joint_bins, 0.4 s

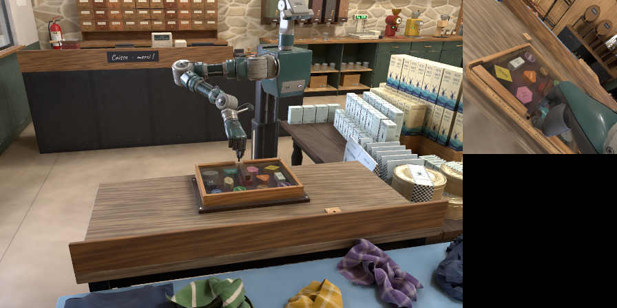R joints 95 120 -116 135 49 -42 35, 325 -394 93, 5 -3 -100, 100 -8 5, 4, tips 15 34 124, 16 60 125, 7 45 62, -10 43 56, -22 42 51. Torso joints 743. Base. Camera 1545 -1050 699, -82 41 -40, 45 89 1

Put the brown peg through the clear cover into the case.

129 126 121 126 119 131 134 0 128 128 128 128 128 128 128 128 128 128 128 128 128 128 128 128 128 128 128
